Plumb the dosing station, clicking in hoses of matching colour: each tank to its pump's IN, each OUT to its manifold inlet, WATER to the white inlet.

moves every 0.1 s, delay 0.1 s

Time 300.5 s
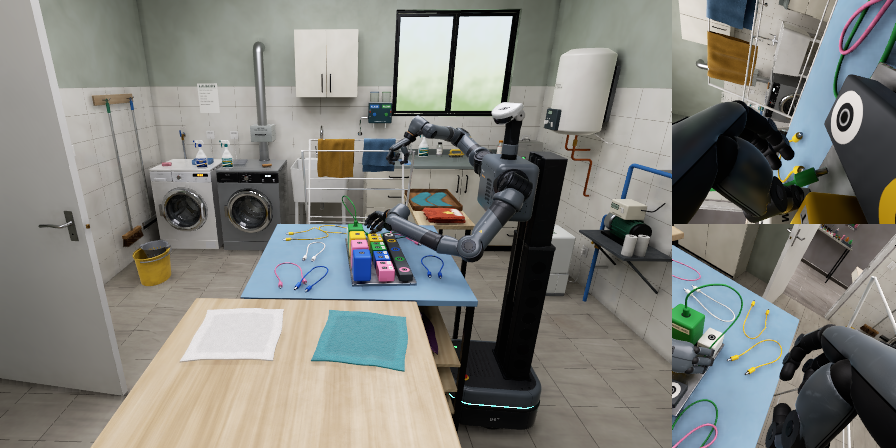C520 R573600738503599485400504507014t517526607i526567609m506544575r487540566e666574799 L541671696438576518500524403028t517475623i526431625m506431625r485431621e627654602

L498499501498500495500t500501500
L496498501495501491500t500502500i500499500m500498500r500498500
L495498502493501488500m500499500
L494499503493501486500t500502500i500498500m500499500r500498500
L494499502492501485500m500499500
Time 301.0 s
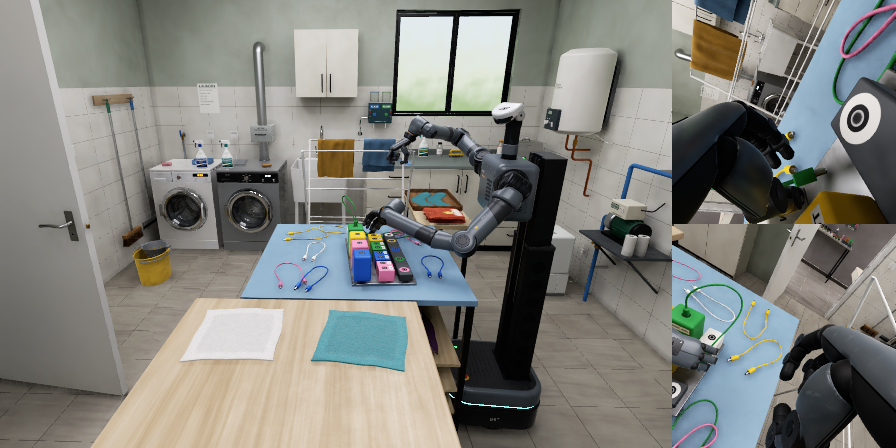C520 R573600737503599485400504507014t517526607i526567609m506544575r487540566e666574799 L540671696450585513502516401031t517477623i526430625m506429625r485429621e622650604

L494499502492502485500i500498500
L494499502493502487500i500499500m500499500
L493500502494501490500
L493502501496500494500
L493504500
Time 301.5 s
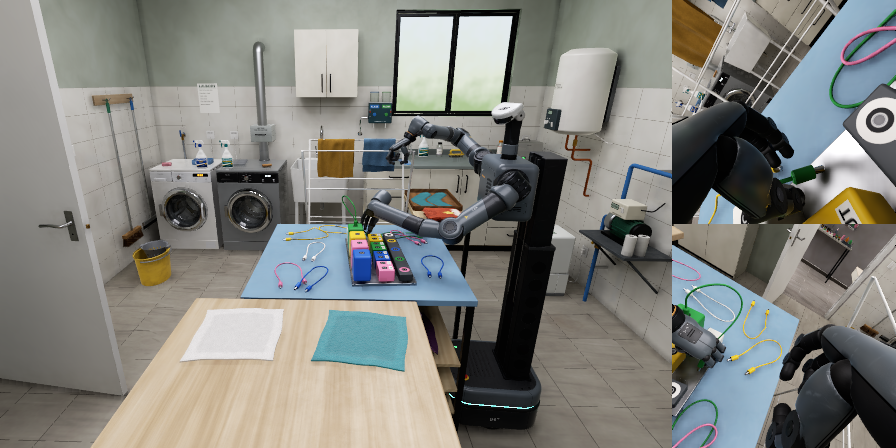C520 R573600738503599485400504508014t517526607i526567609m506544575r487540566e666574799 L537672697471596502502502400033t517478623i526428625m506428625r485428621e611640613

L494505500
L495504501
L497503501
L499501500
hold
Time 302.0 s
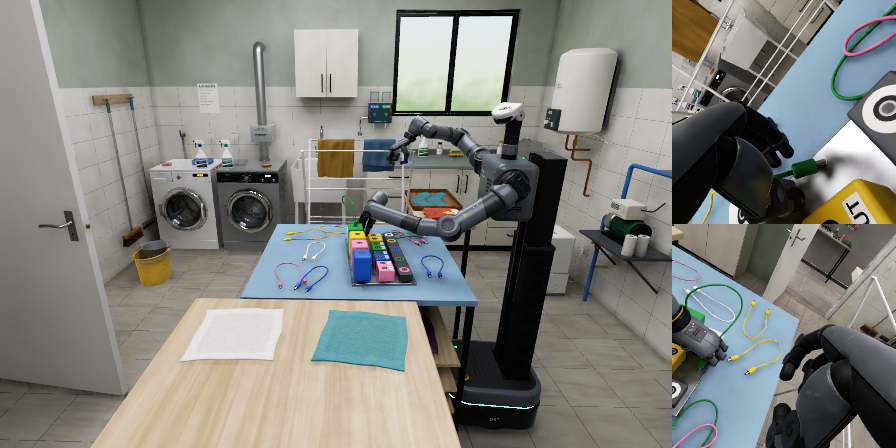C520 R573600738503599485400504507014t517526607i526567609m506544575r487540566e666574799 L534674697472596501502502400033t517478623i526428625m506428625r485428621e609638616

hold
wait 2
L498500500
L498501500t500497500i500503500m500503500r500504500
Lt500495500i500505500m500505500r501506500
L499500500m500505500
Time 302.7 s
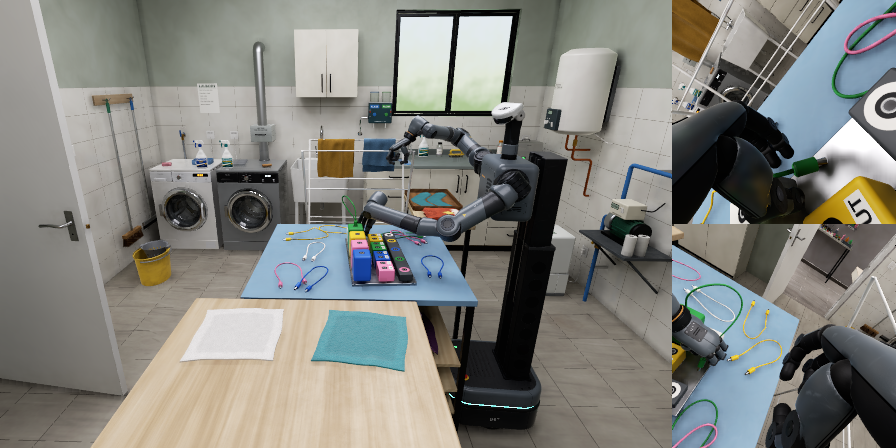C520 R573600738503599485400504507014t517526607i526567609m506544575r487540566e666574799 L534674697472596501502502400031t517477623i526429625m506430625r485430621e609638616

Lt500496500i500505500m500505500r500501499
L500500499t500496500i500505500m500505500r500500499
Li500505500m500505500
Lt500496500i500505500m500505500
Lt500496500i500505500m500505500
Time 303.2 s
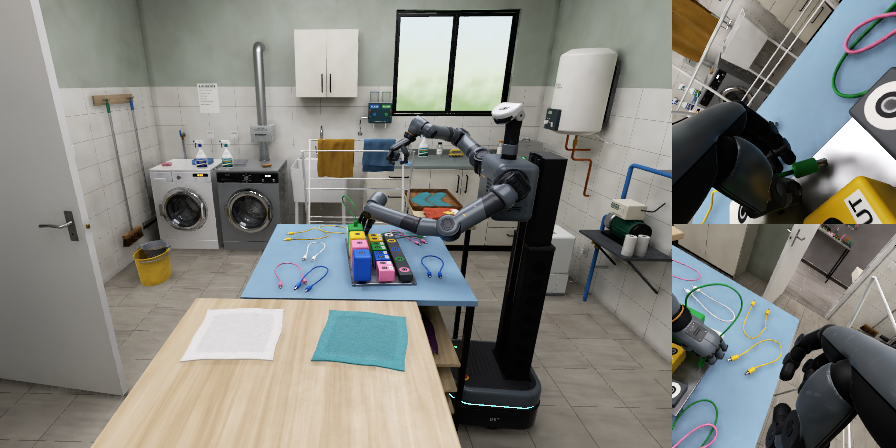C520 R573600738503599485400504508014t517526607i526567609m506544575r487540566e666574799 L533674697472596501502502400017t517470623i525437625m506438625r485431621e609638616

Lt500496500i500505500m500505500
Lt500496500i500505500m500505500
Lt500496500i499506500m500505500
Lt500501500i500500499m500505500
Lm500506500
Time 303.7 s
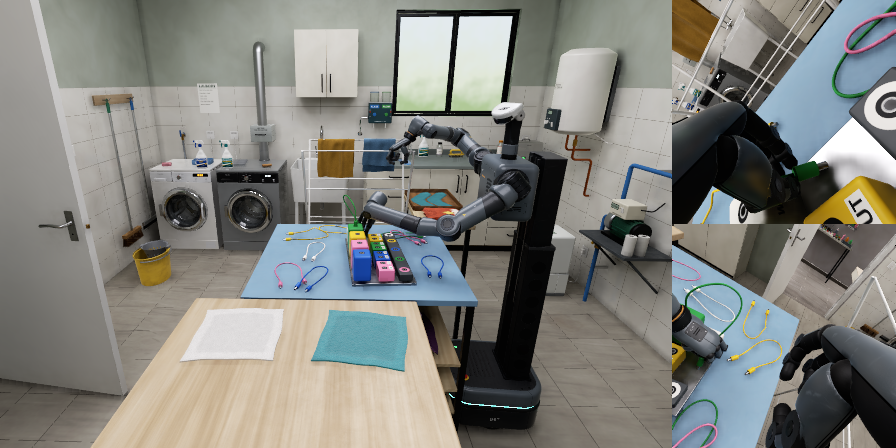C520 R573600738503599485400504507014t517526607i526567609m506544575r487540566e666574799 L533674697472596501502502400006t516467624i524443626m506445625r485431621e609638616

Li500499499m500506499
Lt501498499m500501499
Lt501494499i500503500
Lt501493498i500504499m500499499
hold
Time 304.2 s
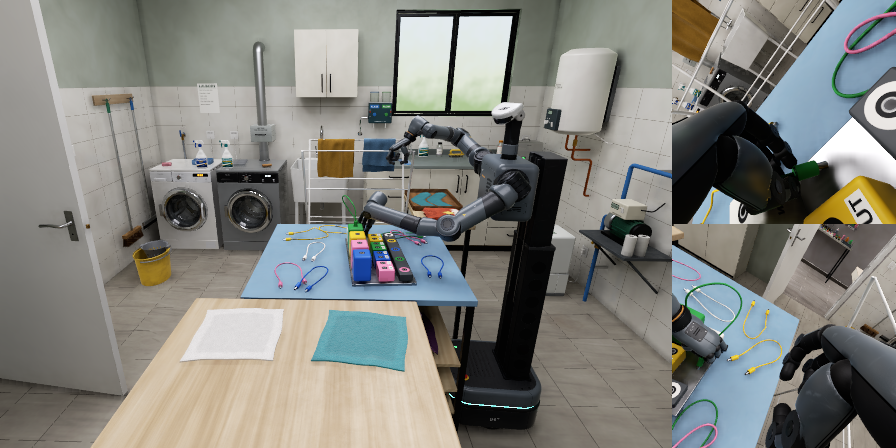C520 R573600738503599485400504507014t517526607i526567609m506544575r487540566e666574799 L533674697472596501502502400004t517466623i525442625m506449624r485431621e609638616

Lt501494499
Lt501494499i500504499m500501500
hold
L500499500t501492497i500506498m500502499
L501497500t502487496i499508497m500504499r500502500
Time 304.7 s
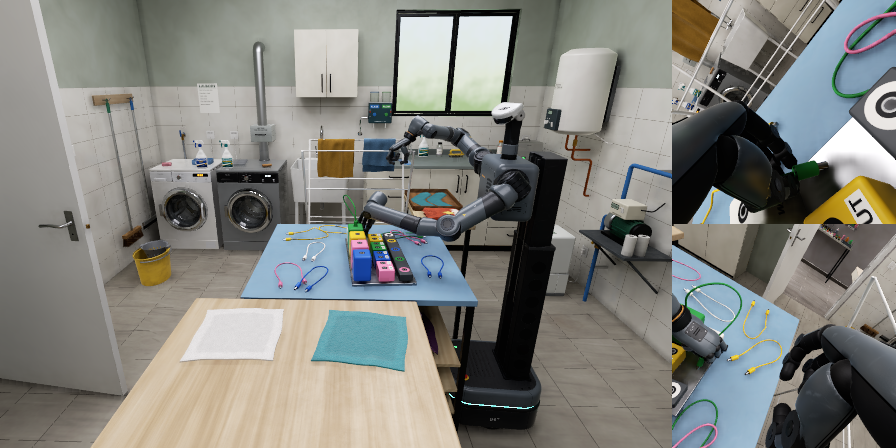C520 R573600738503599485400504507014t517526607i526567609m506544575r487540566e666574799 L533674697472596501502502400003t516465623i524442625m506449624r485431621e609638616

L503494500i499509497
L506489501m500503499
L508485501501500501500t502488496r500502499
L509482499503500504500r500502499
L509480496504499507500t501493498i500506498m500501499r500501500
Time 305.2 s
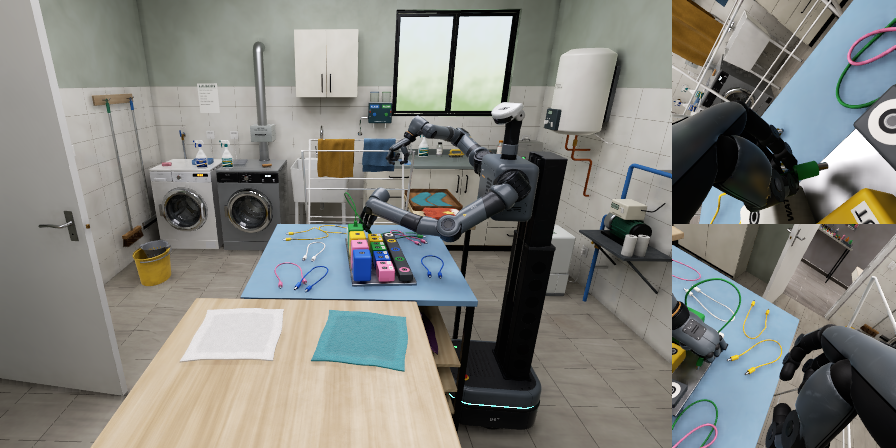C520 R573600738503599485400504507014t517526607i526567609m506544575r487540566e666574799 L536669697470595502502503400001t517463623i524442625m506450624r486433621e609638614

L510478493506499511500
L511476492508499514500
L512476490509499516500t501492497m500502499r500501500
L511477490509499516500t501493498
L509481492508499513500t501491497i499507498
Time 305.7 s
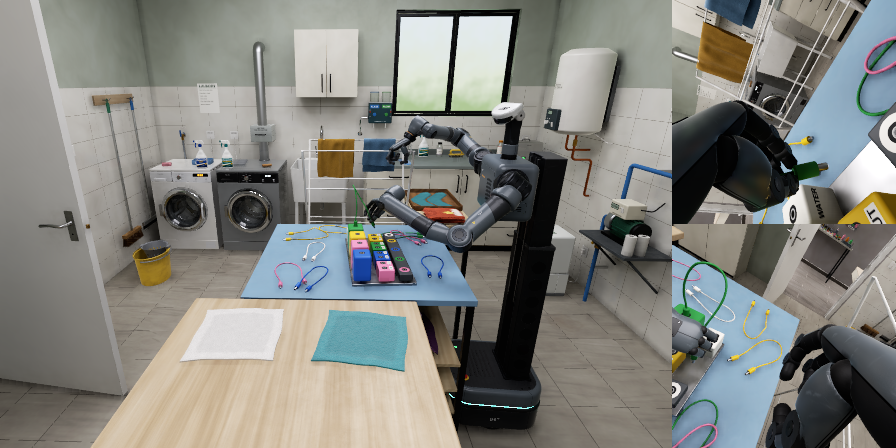C520 R573600737503599485400504507014t517526607i526567609m506544575r487540566e666574799 L541656694448584513502517401001t516464623i524442625m506450624r486433621e616644602

L506486495506499510500t502489496i499508497m500503499r500501500
L503493498t501491497m500502499
Lt501493498i500506498
L500500500
Lr500501500
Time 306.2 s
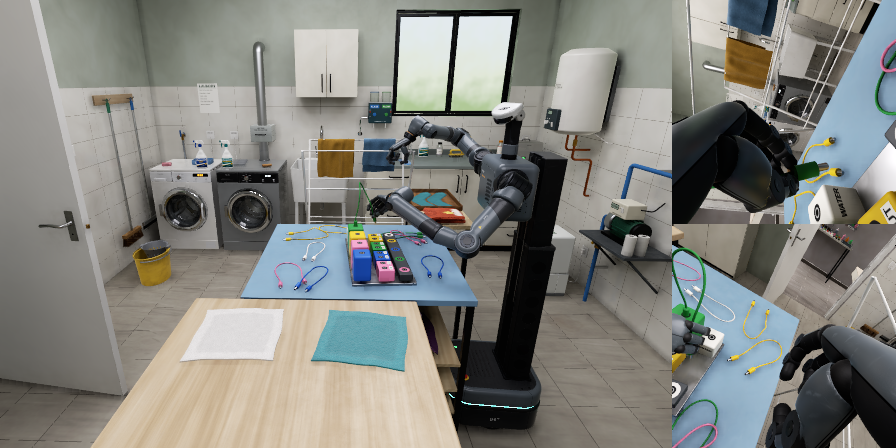C520 R573600738503599485400504507014t517526607i526567609m506544575r487540566e666574799 L543651692438576518501524403001t516464623i524443625m506450624r486435621e622648597

hold
hold
L500500495500500501500
L500501488499500501500
L501501476498500502500
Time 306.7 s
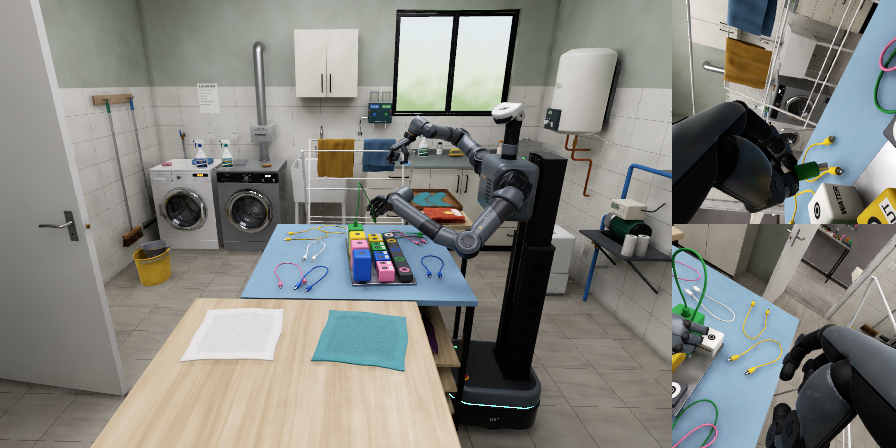C520 R573600738503599485400504507014t517526607i526567609m506544575r487540566e666574799 L543651691438576518500524403001t516464623i524442625m506450624r486435621e623648596

L501502466498500503500r500501500
L501503459497500503500
L501503457497500503500
L502503457497500503500
L501503456496500502500t501490497i499507498r500501500
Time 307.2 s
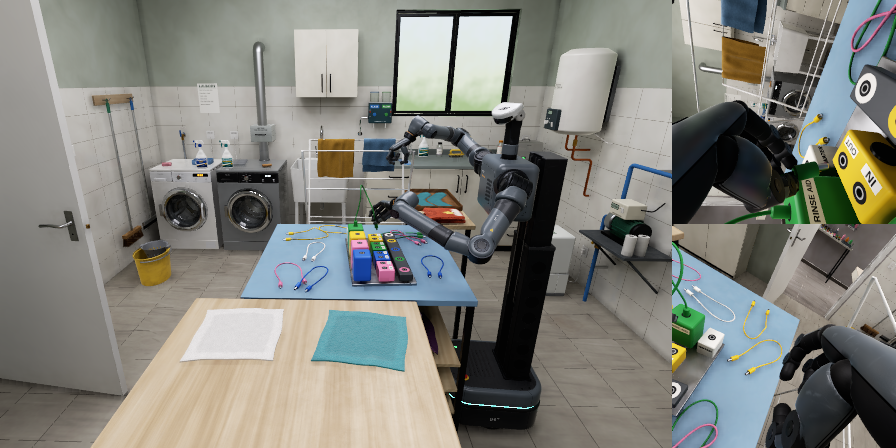C520 R573600737503599485400504507014t517526607i526567609m506544575r487540566e666574799 L543652671434573515499519402001t516464623i524442625m506450624r486436621e631647585

L501502456496500503500t501492498i500506498
L501503457497499503500
L501505462497499502500t501491498
L501505469497500502500t501492498
L500505480
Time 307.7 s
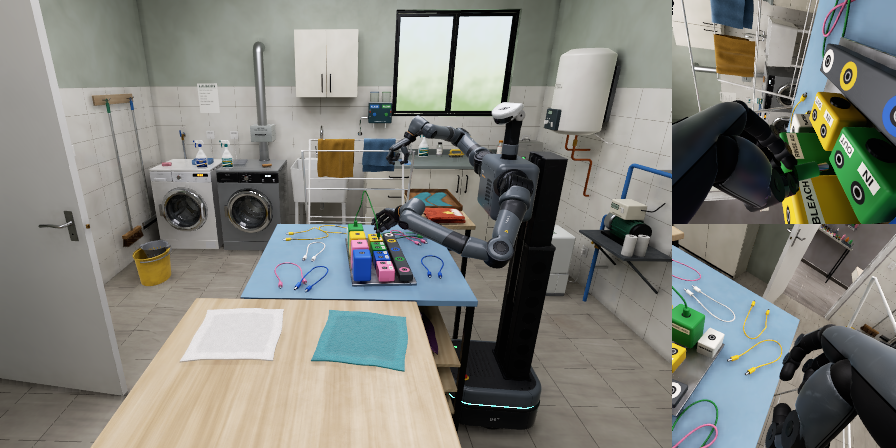C520 R573600737503599485400504507014t517526607i526567609m506544575r487540566e666574799 L544654648431571511498513401001t516464623i524442625m506450624r486437621e642645573

L500505490
hold
L500501499
hold
L500500500
L499501500
L498503499
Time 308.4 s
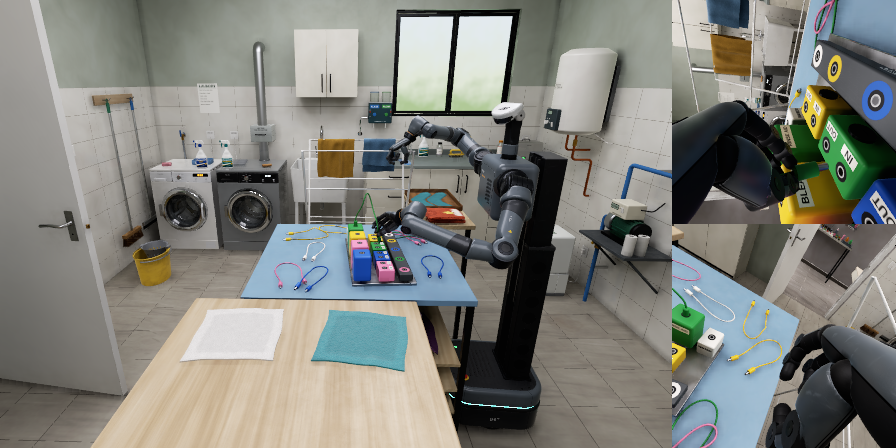C520 R573600737503599485400504507014t517526607i526567609m506544575r487540566e666574799 L544656644430571510498512401001t516464623i524442625m506450624r486437621e645645571

L497506499
L496507498
L496507498
L497505499
L499504500
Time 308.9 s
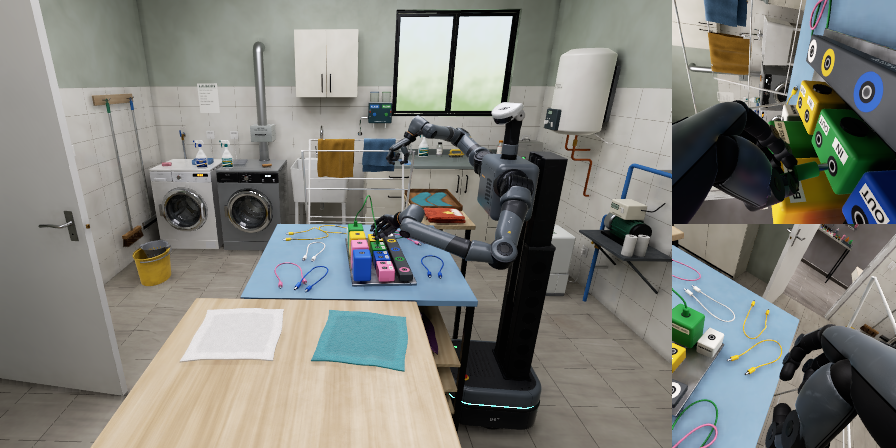C520 R573600737503599485400504507014t517526607i526567609m506544575r487540566e666574799 L542659643430571510498512401001t516464623i524442625m506450624r486437621e645646572

L500504500
L501505500
L503505502
L505505503
L504504503
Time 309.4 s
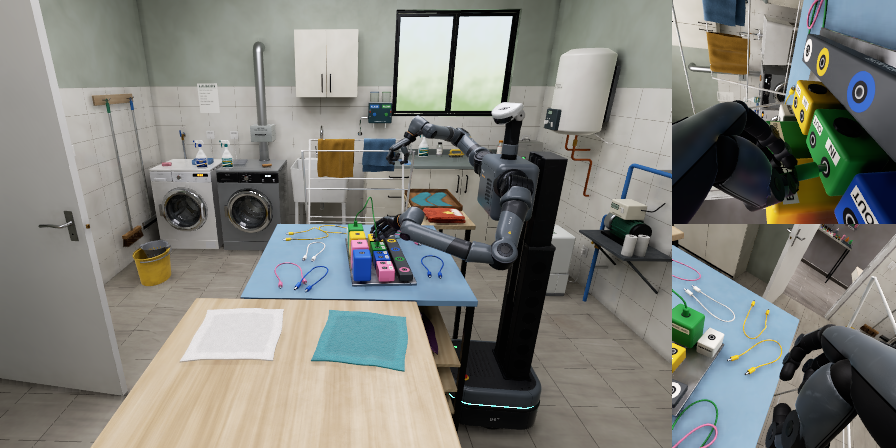C520 R573600737503599485400504507014t517526607i526567609m506544575r487540566e666574799 L543661644430571510498512401001t516464623i524442625m506450624r486437621e646647573

L502503501t502490497i499508498m500503499r500501500
L500503500500500500500t503488496i499509497
Lt503486495m500504498
L500503500t504481493i499512495m500506497r500502500
L500507500499500499500t505476490i499515494m500507497r500503499
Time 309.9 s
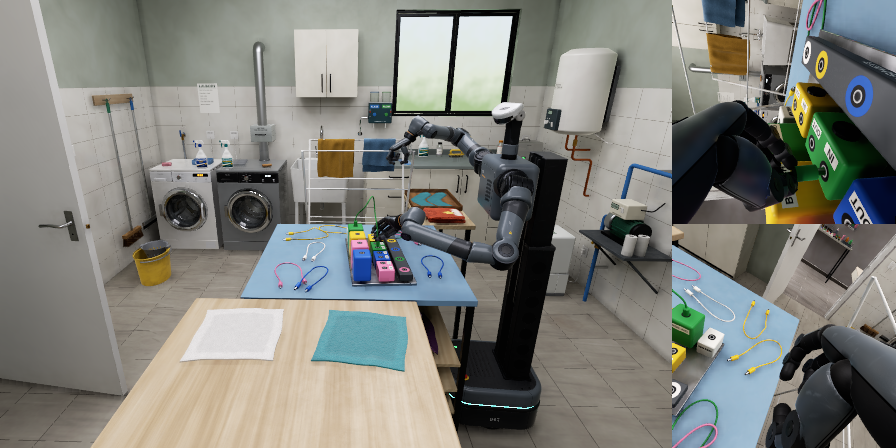C520 R573600738503599485400504507014t517526607i526567609m506544575r487540566e666574799 L544661644429570510498512401000t515463623i524443625m506450624r486438621e647647572

L500511500i499516494m500507497
L500514500499500498500r500502499
L500514499
L499517499499500498500t506477490i499516493m500507497
L498518498499500498500
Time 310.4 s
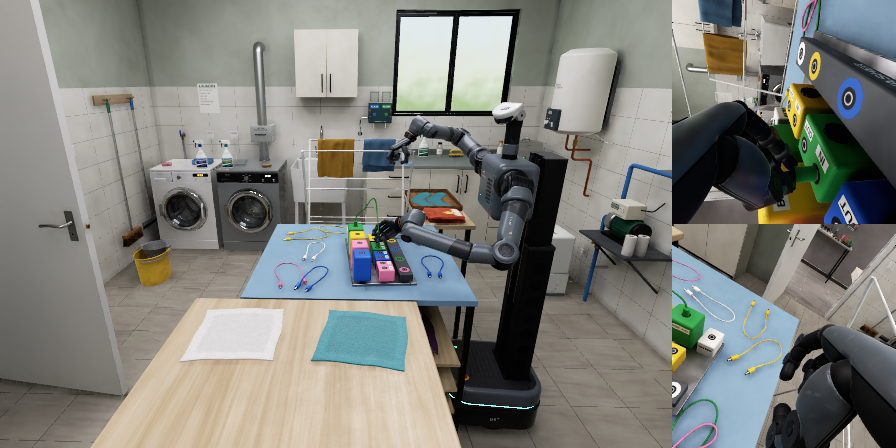C520 R574599738503599485400504507014t517526607i526567609m506544575r487540566e666574799 L544664645430571510498511401000t514461622i524443625m506451624r486441620e647648573

L498519498
L498520499499500497500
hold
hold
hold
L498513499499500498500t508479491m500507496
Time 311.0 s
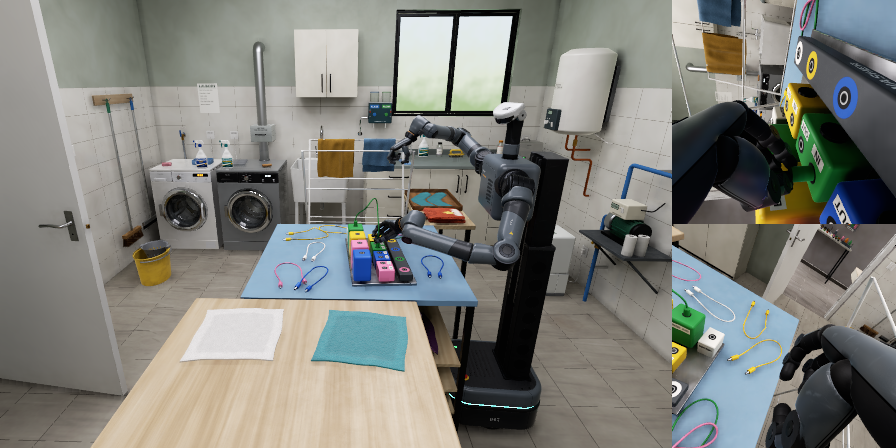C520 R574599738503599485400504507014t517526607i526567609m506544575r487540566e666574799 L544665644430570509498511401000t512460622i524442625m506451624r486441620e647648573

L499508499500500500500t507488495i499509496m500500498r500497501
L499502500t505505500i500495499m500488500r499490501
L500497501t505518502i501486500m500475502r499486501
L501496501t505521503i501485500m500478501
L501497500t504519502m500486500
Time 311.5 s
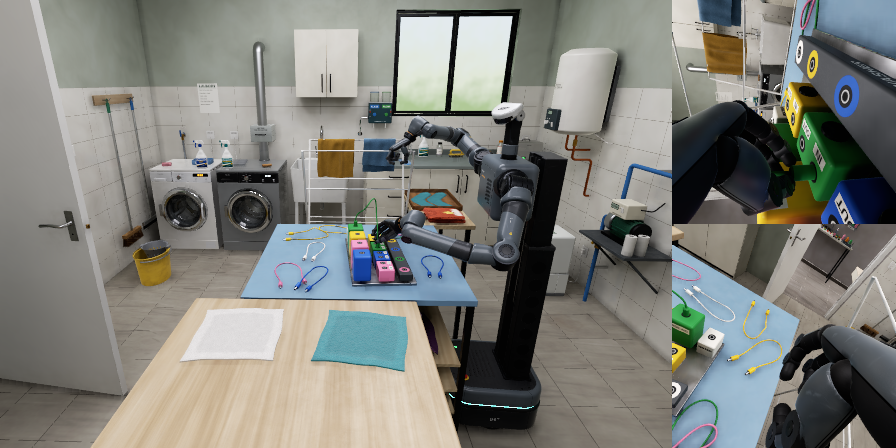C520 R573600737503599485400504507014t517526607i526567609m506544575r487540566e666574799 L544664644429570509498511401004t513463621i525440624m506444624r486435620e647648572

L502497500t501507500i500496500m500496499
L504498500t499501500
L510500499t499498500m500501500
L515500500
L515498500t500499500
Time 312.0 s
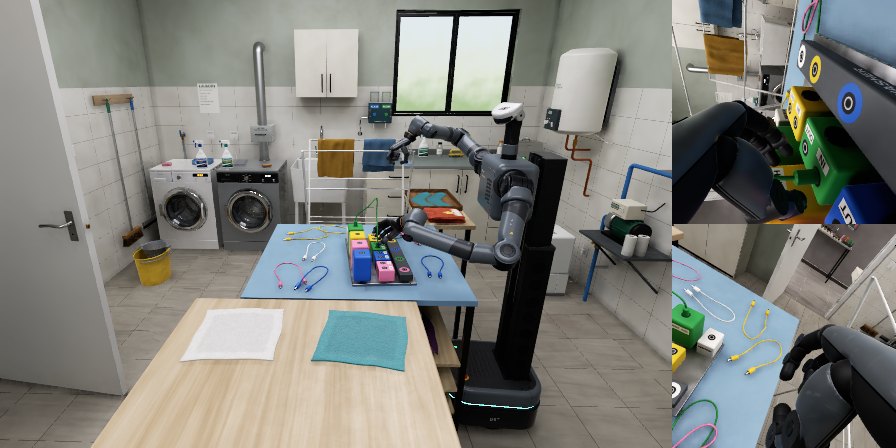C520 R573600738503599485400504508014t517526607i526567609m506544575r487540566e666574799 L546663644430571509498511401038t517481624i526427625m506426625r485427621e649648571

L512495500
L516489500
L523485500
L529480500e517494490
L532477500
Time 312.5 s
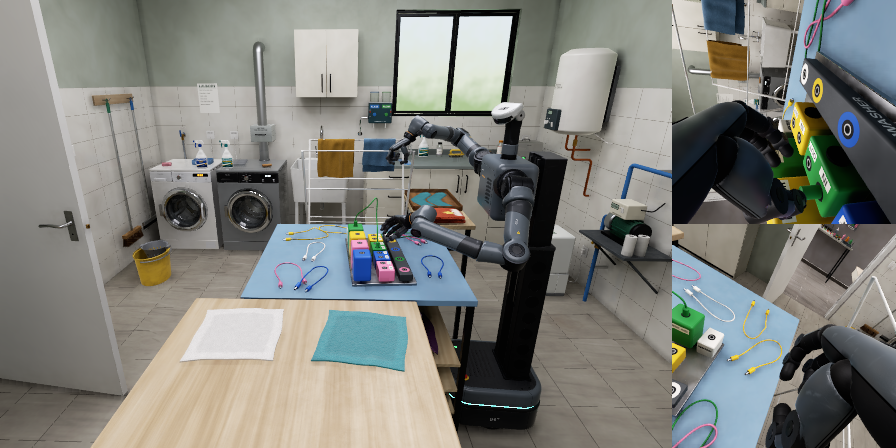C520 R573600738503599485400504507014t517526607i526567609m506544575r487540566e666574799 L556659644430570509498512401037t517480624i526427625m506427625r485427621e655646567

L532474500
L530472499500501499500
L522470498501502499500
L512468497502502498500
L501464495503502497500
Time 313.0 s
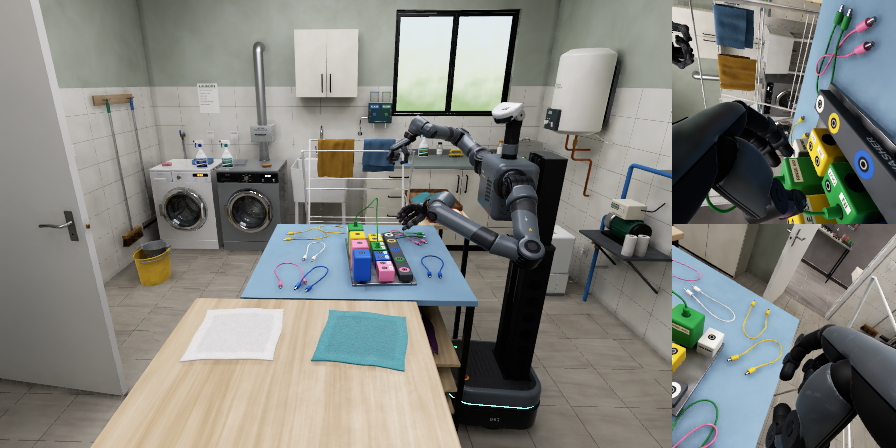C520 R573599738503599485400504507014t517526607i526567609m506544575r487540566e666574799 L572644644430571510498512401037t517480624i526427625m506427625r485427621e663641562

L492459493503503497500
L484457492504503496500
L478456491504503496500
L476457491504504496500
L477461491504504496500
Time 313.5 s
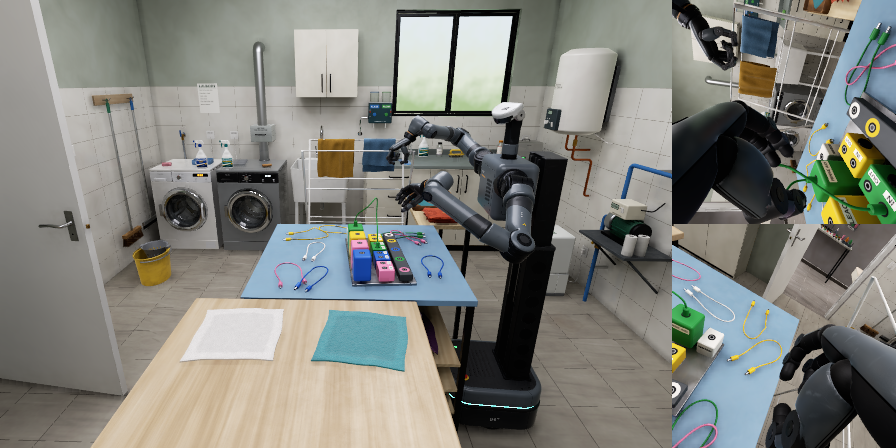C520 R573600738503599485400504508014t517526607i526567609m506544575r487540566e666574799 L566622640436574518494519402037t517480624i526427625m506427625r485427621e650633560

L482470493504502497500e475489506
L488480496502501499500e483494505
L495490498501501500500
L499497499
L500500500
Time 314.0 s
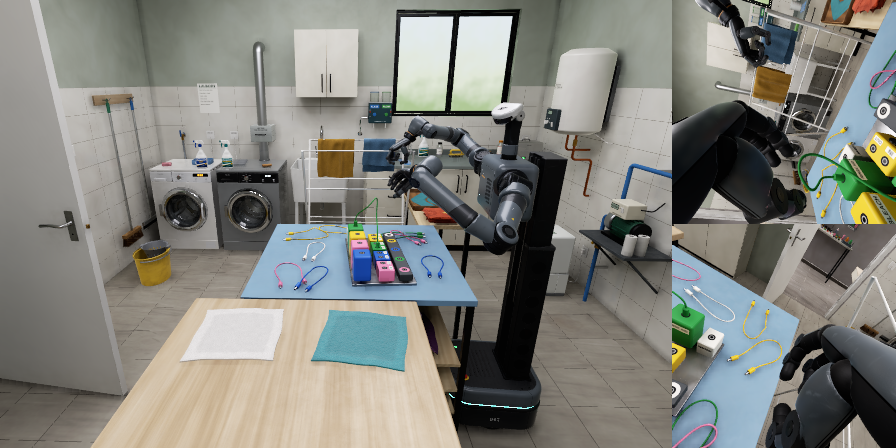C520 R573600738503599485400504508014t517526607i526567609m506544575r487540566e666574799 L558608637440576525490524403037t517480624i526427625m506427625r485427621e638627563

hold
B499500500
B490500500
B475500500
B462500496
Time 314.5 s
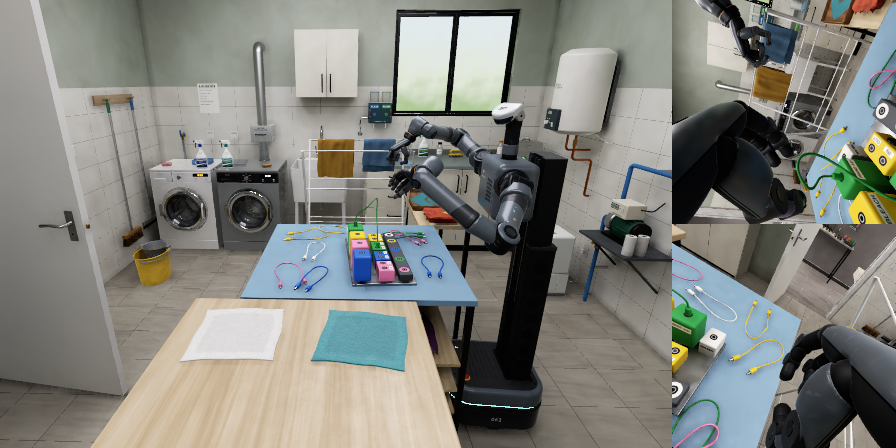C520 R573600736504599485400505506014t517526607i526567609m506544575r487540566e667574798 L560609636440576524492524403037t517480624i526427625m506427625r485427621e640627562

B456501490
B459501490
B471501492
hold
B500501500
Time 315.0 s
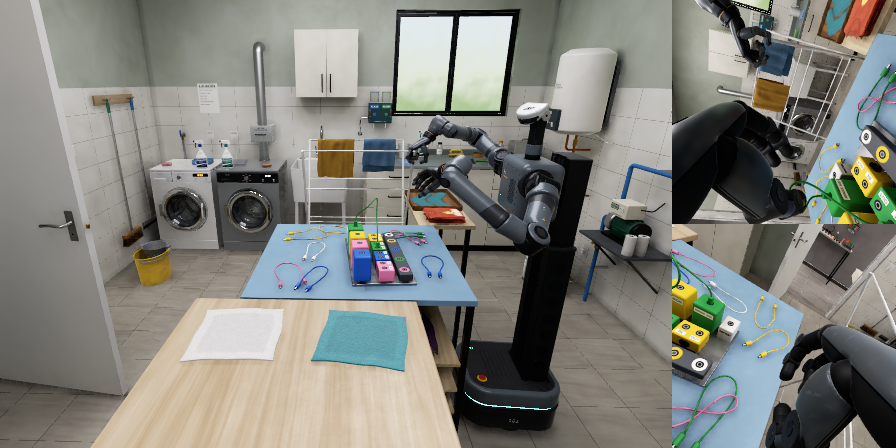C520 R597598735502599486400503507014t517526607i526567609m506544575r487540566e687574797 L583607634439575525491524403037t517480624i526427625m506427625r485427621e660628560

B504501513
B504501528
R505497497 L505497497 B504501538
B505501546
R500499498 B506502552
